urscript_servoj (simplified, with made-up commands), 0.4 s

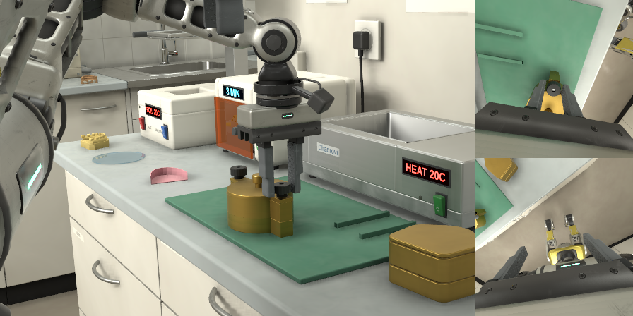R joints 153 7 -100 81 -29 100 -106, 278 29 1249, 0 0 -100, 0 -100 0, 110. L joints -19 126 8 105 121 -70 126, 391 395 992, 0 0 -100, -95 -31 0, 32. Torso joints 376. Base. Camera 212 -593 1271, 11 97 -23, 99 -13 -4
right: servoj([2.6622, 0.1198, -1.7398, 1.4081, -0.4999, 1.7414, -1.8535])
right: rq_move(0)
left: servoj([-0.3269, 2.1974, 0.1403, 1.8284, 2.1110, -1.2198, 2.1941])
left: rq_move(181)
set_torso([0.376])
set_base([0.000, 0.000, 0.0000])

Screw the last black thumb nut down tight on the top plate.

right: servoj([2.6620, 0.1190, -1.7397, 1.4071, -0.4999, 1.7414, -1.8534])
left: servoj([-0.3141, 2.3054, 0.0416, 1.8254, 2.2222, -1.1275, 2.8806])
